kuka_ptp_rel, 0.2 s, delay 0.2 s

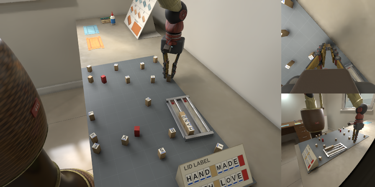R joints -20 60 25 56 0 38 -37, 707 244 55, 0 0 -100, 84 -54 0, 18. Torso joints 416. Camera 443 -407 522, 14 75 -65, 98 -20 -2

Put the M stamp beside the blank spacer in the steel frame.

PTP_REL {A1 0.04, A2 -1.98, A3 0.08, A4 1.28, A5 -0.08, A6 0.69, A7 0.52}
GRIP(13.5)
